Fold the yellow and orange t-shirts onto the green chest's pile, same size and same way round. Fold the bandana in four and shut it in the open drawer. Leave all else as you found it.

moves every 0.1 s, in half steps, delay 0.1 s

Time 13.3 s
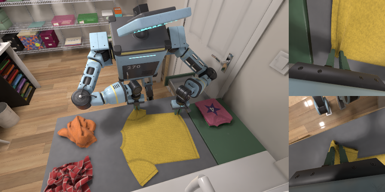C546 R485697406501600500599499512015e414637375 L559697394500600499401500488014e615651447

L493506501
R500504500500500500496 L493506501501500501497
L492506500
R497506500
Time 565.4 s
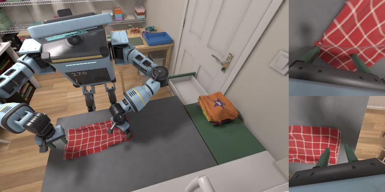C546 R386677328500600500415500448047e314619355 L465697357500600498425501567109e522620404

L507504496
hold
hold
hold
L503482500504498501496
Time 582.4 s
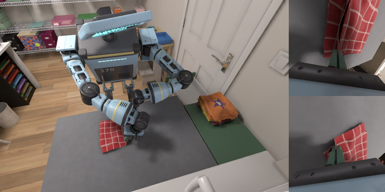C546 R470694343452588493414452482003e428626376 L463694380451585483416448483003e561634414

R514500503503498489513 L511500503503500492513
R513498501503500486500 L511500503504500484500
R507498501504500487500 L507498501504500482500
R503498500 L503498500
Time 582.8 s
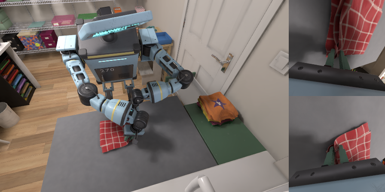C546 R473694344460591494411459481016e426626375 L465693380458589485412455482016e560632413

R503498500501500496500 L503500500501500493500
R511498503501500490500 L513500501503500489500
R518498504503500483500 L520498503504500482500
R524498504504500479500 L524500504504500476500
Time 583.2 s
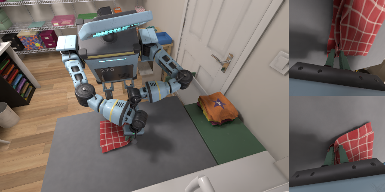C546 R474694344466594496408466480016e423626373 L467693380465593487409463481016e558630410

R528498506504500479500 L528500506504500476500
R533500507506502480500 L533500507504500479500
R537498508504500482506 L537498508504500479506e497476492
R531492505504500479500 L531492505504500479500e491472486
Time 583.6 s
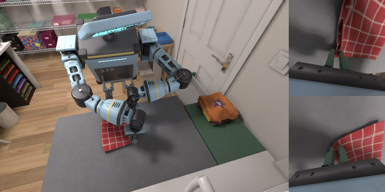C546 R480693345480598499404480480016e420626372 L473693382481598490404479480019e556626407

R520486506504500479509 L520486503504500479506
R507476501503500483500 L508478503504500484500
R504466501503500489505 L503468500503500489504
R500464500503500492500 L501466501503500492500
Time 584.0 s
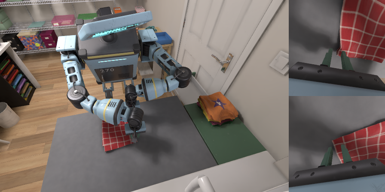C546 R484689346493600501402494479032e416626370 L477689382494600493402493479032e554621404

R500466500501500493503 L500466500501502493504
R497466497501500493500 L499466499501502493500
R497468500 L497466500501500493500
R497480500500500497500 L497480500
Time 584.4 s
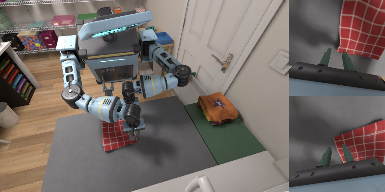C546 R484682346499600503402499479035e412623367 L477682382500600494402498480036e551616402

R500492500 L500494500
hold
hold
R466500495503498500503 L463496492500498500500
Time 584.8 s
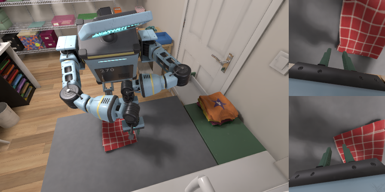C546 R484680346500600503402500479035e410622367 L476680382501600494402500480036e550615401

R431498488 L428494482499498499503e431496462
R412498483 L408494479499498499500e412492458
R412498486501498501500 L411496479497496500500
R416500488501496501500 L415500481497496500500
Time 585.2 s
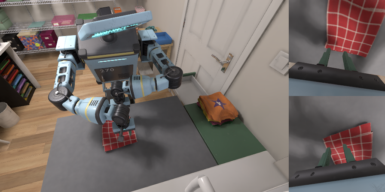C546 R470680344500600504402501478038e398622364 L461679379502600494402500478039e538614395

R416504488501496501500 L415506481497496500500
R419514488501496501500 L415514478499496499500
R419526488501496501500 L416524479500496500500
R422536488500496500500 L419534479e418518495
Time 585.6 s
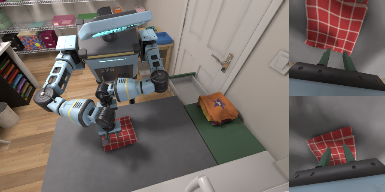C546 R450683341499600505403500475038e378623363 L441682374503600493403501474039e515618389

R429536489500496500500 L428536482499498501500
R459522493 L456522487
R487510499 L486510497
hold
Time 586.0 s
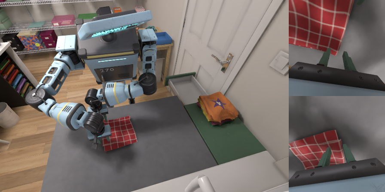C546 R440688339499600505404500473038e369625364 L431687371503600493404501473039e505620389

hold
hold
hold
R500516500500502497500 L503516500500500497500
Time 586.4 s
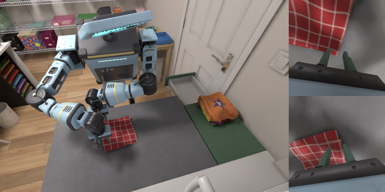C546 R440688339499600505404500473038e369626364 L431687371502600492404500474039e505620389

R499534499500504494500 L506534500503502494500
R496542499501504493500 L507544501503502494500
R497538500501502493500 L506540500503502494500
R497524500499502496500 L504524501
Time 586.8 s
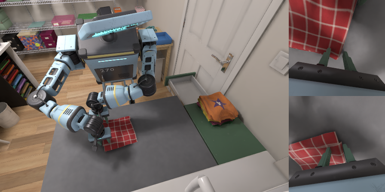C546 R440696339503600506403505475038e368630366 L433695371506600494403505475039e503624390

L501508501
R500500500
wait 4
R500502500 L500502500
R500504500 L501504499
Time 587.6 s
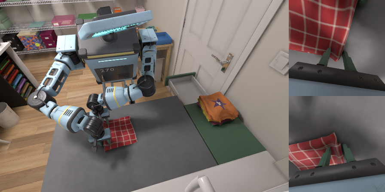C546 R440697339504600505403505476038e367631366 L433696371507600494403505475039e502625390

R500504500 L500504500
R503504500500500500495 L501504499500500500494
R504504501 L503504500
R504504501500500500493 L506504500500500500493
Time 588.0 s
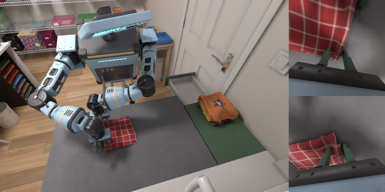C546 R440697339504600505403505476033e368631366 L433697371507600494403505475033e503625390

R504504501 L507504501
R503504500501500501490 L506504500500500500490
R504502501501500501490 L506504500500500500490
R503504500500500500494 L504504501500500500493
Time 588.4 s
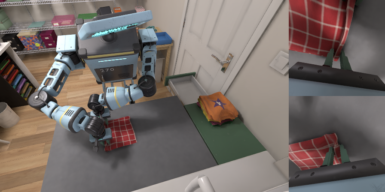C546 R441697339504600505403505476017e368631366 L434697372507600494403505475018e504625390

R506504500 L506504500500500500500
R506504500500500500493 L506504500500500500493
R507504501 L507504501
R507504501501500501494 L508504503500500500494
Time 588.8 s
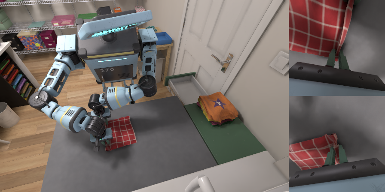C546 R442697339504600505403505476013e369631366 L435696372507600494403505475012e505625390

R507502501501500501494 L508504503500500500494
R507502501500500500494 L507506501500500500494
L504504501
hold
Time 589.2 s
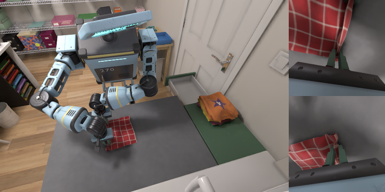C546 R443697340504600505403505476012e370631366 L436696372506600494403505475011e506625390

hold
hold
hold
hold
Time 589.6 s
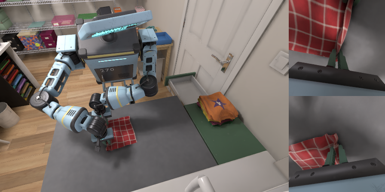C546 R443697340504600505403505476012e370631366 L436695372506600494403505475008e506625390

hold
R507472501500502500500 L510480504503504500500
R514440503501504499500 L516450507504506499500
R521424504501504499494 L521434507503504497500
R524428507501502499494 L524430507
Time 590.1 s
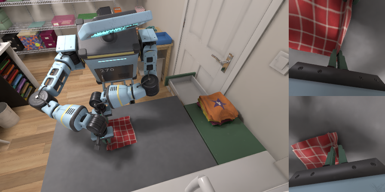C546 R445691340505600505403506477011e370629365 L437691372507600495403505477006e508622390

R528430506500500497495 L528430506501500496500
R533432507501500496500 L534430505501500496490e525454497
R535432507503500494500 L535432507501502493500e524452498
R537432505501502493500 L538434507503502492500e524456501
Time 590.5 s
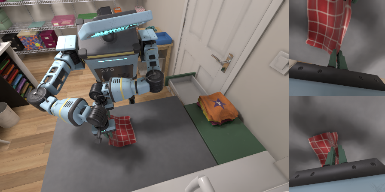C546 R451676341507600506403508478011e374622363 L443675374509599495403508478006e514614389

R542434505501504490500 L541434507504504490500
R542438505503504489500 L544436507503504489500
R540440505503506489500 L545440505501506487500
R533444504503508489500 L548446503501508487500e523448508
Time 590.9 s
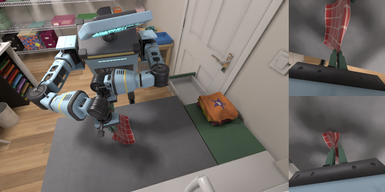C546 R461660343515599507403516481011e380616362 L453659375516599497403516481005e521603390

R518460501501514490500 L542460503503514489500e518444510
R504474499500522492500 L534474500501522490500e518458510
R497482497499524493500 L527482498500526492500e516476507
R494486497499524493500 L525484497500526494500e520482508
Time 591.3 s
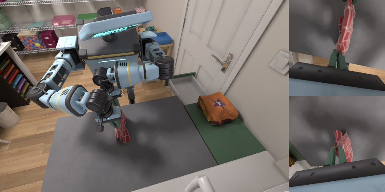C546 R464652343522597505403523493011e378613362 L462651376523597495403523494005e525594392

R494490497500526494500 L525488497500524494500e518488507
R494488497501526493500 L524488496500524494500e516486507
R494490497501524493500 L521490496500526492500e511476508
R492492497500524494500 L520492494499526493500e511466511
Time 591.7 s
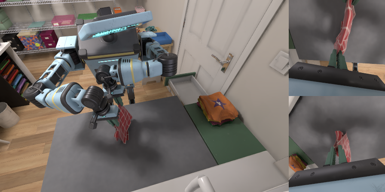C546 R463649342528596500405528512010e374613362 L467649375526596490404527512005e528590394

R492496500500526494500 L520496494500524494500e513478510
R494494500499526493500 L521494493500524494500e513490507
R494500503499524496500 L520500491500526494500e518494507
R494498503499524496500 L517498491497526497500e520492508
